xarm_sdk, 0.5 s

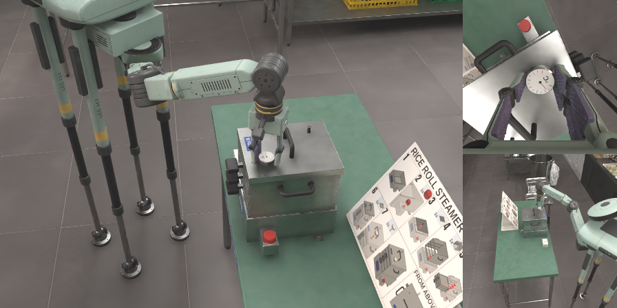R 820 -77 274, 0 0 -100, -93 -37 0, 43. Base. Camera 1440 -833 1125, -53 54 -65, 72 69 -1
arm.set_servo_cartesian([820.2, -77.5, 274.1, -179.9, 0.1, -68.4])
arm.set_gripper_position(305)
base.move(0.0, 0.0, 0.0)

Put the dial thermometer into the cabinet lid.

arm.set_servo_cartesian([820.2, -77.5, 277.6, -179.9, 0.1, -68.4])
arm.set_gripper_position(394)
base.move(0.1, -0.2, 0.0)
